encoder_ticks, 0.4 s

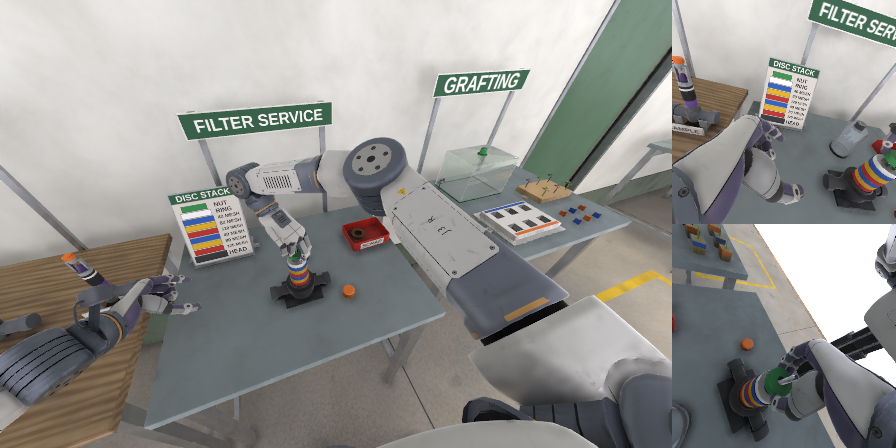R joints 98 -1 -119 52 123 -109 -169, 557 -64 190, 1 0 -100, -81 -58 -1, 34, tips 16 23 124, 23 73 125, 6 71 125, -10 43 56, -22 42 51. L joints 25 69 -42 128 32 -38 104, 513 192 193, 26 -72 -64, -94 -33 -1, 49, tips 15 -3 124, 15 -90 126, 6 -43 74, -10 -40 66, -21 -39 60. Torso joints 729. Base. Camera 127 -28 649, 71 -26 -65, -34 -94 0
3167,2039,692,2635,3442,805,124,34,16,23,124,23,73,125,6,71,125,-10,43,56,-22,42,51,2336,2834,1567,3499,2410,1618,3226,49,15,-3,124,15,-90,126,6,-43,74,-10,-40,66,-21,-39,60,729,0,0,2048

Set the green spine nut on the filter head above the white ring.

3165,2042,692,2637,3441,806,123,43,16,17,124,23,79,125,6,76,125,-10,42,56,-21,41,52,2336,2835,1568,3501,2409,1616,3227,48,15,-2,124,15,-90,126,6,-43,74,-10,-40,66,-21,-39,60,728,0,0,2048
